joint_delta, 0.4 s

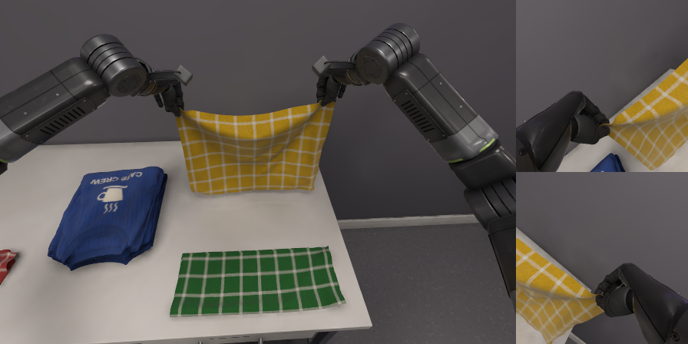R joints 71 37 -47 91 45 -77 31, 624 -201 1184, 26 3 -97, 96 14 26, 0, tips 15 44 122, 21 55 126, 4 53 124, -13 49 122, -28 50 109. L joints 86 40 -72 92 51 -67 46, 622 170 1173, 25 -4 -97, -96 13 -26, 0, tips 14 -37 125, 20 -52 126, 4 -48 126, -12 -47 122, -27 -49 109. Torso joints 389. Base. Head -3 45. Camera 75 -4 1484, 71 -4 -71, -5 -100 0

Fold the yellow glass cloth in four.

R466515491521484527516500t502510496i499490496m500498499r500500500l500500500 L467511494521469518522500t503477491i499512496m500507496r500499500l500500500 B500500500
